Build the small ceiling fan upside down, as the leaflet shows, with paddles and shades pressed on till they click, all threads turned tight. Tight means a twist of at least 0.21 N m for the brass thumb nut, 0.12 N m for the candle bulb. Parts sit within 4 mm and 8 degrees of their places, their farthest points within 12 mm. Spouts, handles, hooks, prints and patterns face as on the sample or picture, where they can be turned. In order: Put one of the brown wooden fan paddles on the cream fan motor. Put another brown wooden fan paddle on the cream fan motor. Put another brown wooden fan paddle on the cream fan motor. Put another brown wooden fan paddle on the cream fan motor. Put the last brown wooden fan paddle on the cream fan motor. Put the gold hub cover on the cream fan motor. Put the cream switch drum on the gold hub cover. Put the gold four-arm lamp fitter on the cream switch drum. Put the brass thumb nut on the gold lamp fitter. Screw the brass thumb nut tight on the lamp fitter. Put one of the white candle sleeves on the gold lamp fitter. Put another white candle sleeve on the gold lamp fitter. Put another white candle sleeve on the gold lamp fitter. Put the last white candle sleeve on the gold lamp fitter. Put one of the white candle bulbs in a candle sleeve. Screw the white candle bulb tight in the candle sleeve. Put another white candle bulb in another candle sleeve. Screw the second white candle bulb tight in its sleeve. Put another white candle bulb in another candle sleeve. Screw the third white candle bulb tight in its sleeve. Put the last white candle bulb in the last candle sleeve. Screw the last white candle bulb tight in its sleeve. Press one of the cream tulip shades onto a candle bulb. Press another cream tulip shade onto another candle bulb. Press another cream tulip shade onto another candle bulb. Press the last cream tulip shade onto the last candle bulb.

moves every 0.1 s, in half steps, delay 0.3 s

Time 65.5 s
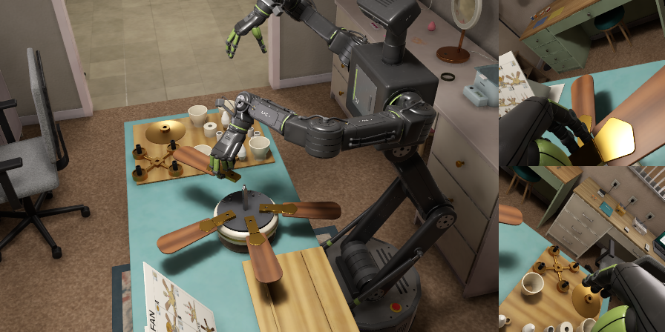C539 R492697650499600500402499478096t515488623i521606624m504606625r487607622l472604602e537686717 L471750554499600501566500575023t515473624i523434625m502436624r491460559l480462554e539693513

L496554498
L498526498
L498510498
hold
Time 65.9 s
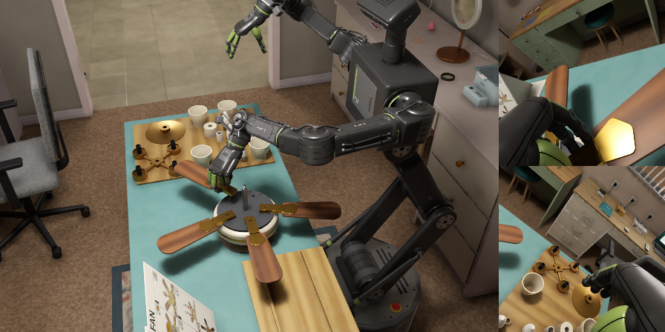C539 R492697650499600500402499478096t515488623i521606624m504606625r487607622l472604602e537686717 L469768557498600502568500573023t515473624i523434625m502436624r491460559l480462554e535703519

hold
hold
hold
L496504496
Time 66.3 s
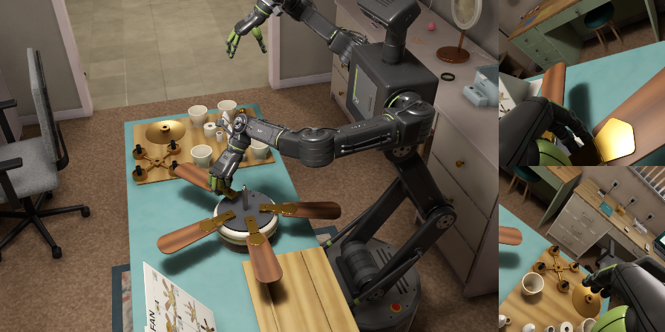C539 R492697650499600500402499478096t515488623i521606624m504606625r487607622l472604602e537686717 L469770558498600502568500573023t515473624i523434625m502436624r491460559l480462554e535705519

hold
hold
hold
L498508496505502507500
L500512496509502511500
